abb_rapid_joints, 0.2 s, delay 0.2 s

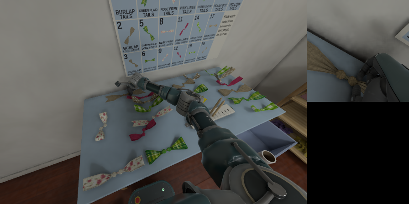R joints 66 19 -71 61 48 -53 44, 725 -20 846, -1 17 -98, 100 6 0, 3, tips 18 33 106, 18 58 108, 6 45 64, -10 42 57, -22 41 52. Torso joints 689. Base. Head -17 49. Camera 129 -26 1407, 63 -19 -75, -30 -96 0
MoveAbsJ [65.7,19.2,-71.2,61.2,48.1,-52.8,44.4], vmax, fine, tool0;
g_MoveTo 3.4;
Set_thumb [17.6,33.1,106.4];
Set_index [18.4,58.2,107.9];
Set_middle [6.3,44.8,63.8];
Set_ring [-9.7,41.6,57.5];
Set_little [-21.8,41.1,52.0];
Set_torso [688.9];
Set_base [0.0,0.0,0.0];
Set_head [-17.2,48.7];

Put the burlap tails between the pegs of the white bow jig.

MoveAbsJ [67.3,24.4,-69.4,69.8,49.3,-58.2,45.6], vmax, fine, tool0;
g_MoveTo 0.8;
Set_thumb [17.6,34.1,104.9];
Set_index [19.4,54.7,106.3];
Set_middle [6.3,44.8,64.9];
Set_ring [-10.1,42.1,58.0];
Set_little [-21.0,41.0,52.4];
